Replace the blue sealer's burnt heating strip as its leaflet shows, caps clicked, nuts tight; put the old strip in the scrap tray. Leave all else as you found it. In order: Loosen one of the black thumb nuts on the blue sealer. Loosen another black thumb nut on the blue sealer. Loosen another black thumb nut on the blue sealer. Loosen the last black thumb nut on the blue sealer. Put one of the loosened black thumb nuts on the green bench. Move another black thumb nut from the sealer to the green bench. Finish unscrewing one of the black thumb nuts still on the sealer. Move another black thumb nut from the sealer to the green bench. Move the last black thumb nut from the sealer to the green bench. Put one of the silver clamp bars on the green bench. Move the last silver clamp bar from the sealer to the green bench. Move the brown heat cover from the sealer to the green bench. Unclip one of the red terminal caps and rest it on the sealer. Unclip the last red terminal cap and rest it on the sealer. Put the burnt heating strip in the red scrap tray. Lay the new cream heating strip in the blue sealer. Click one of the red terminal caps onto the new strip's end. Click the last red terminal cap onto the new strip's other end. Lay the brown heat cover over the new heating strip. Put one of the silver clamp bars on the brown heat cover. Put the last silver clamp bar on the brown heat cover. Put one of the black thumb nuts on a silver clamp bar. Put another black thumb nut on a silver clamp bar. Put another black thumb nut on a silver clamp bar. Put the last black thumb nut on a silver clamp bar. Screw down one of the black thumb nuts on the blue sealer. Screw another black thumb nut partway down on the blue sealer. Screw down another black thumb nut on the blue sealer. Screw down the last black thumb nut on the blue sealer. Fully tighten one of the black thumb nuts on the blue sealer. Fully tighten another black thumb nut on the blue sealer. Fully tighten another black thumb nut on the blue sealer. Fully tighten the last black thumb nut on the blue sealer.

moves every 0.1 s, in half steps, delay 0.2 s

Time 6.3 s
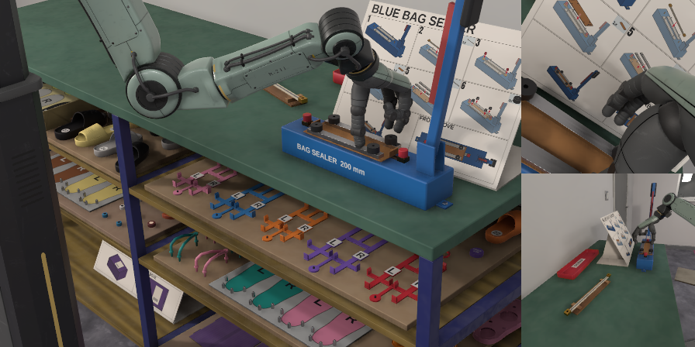C528 R552681632500600500573500569080t520507649i531605650m508605650r487548580e452646616

hold
R500512500
hold
Rt500501500
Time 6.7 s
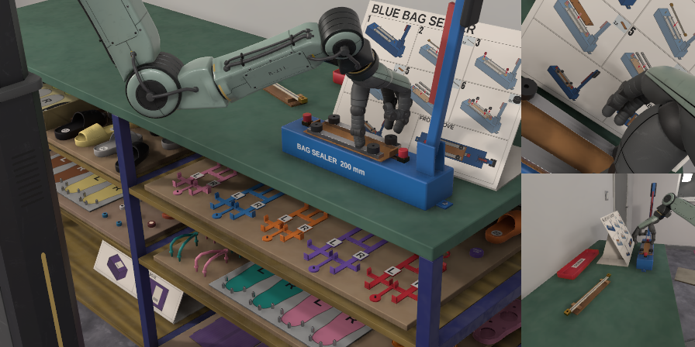C528 R552681632499600499573501569080t519507649i531605650m508605650r487548580e452646616

R504504498
R509498492
R510496475
R510498459
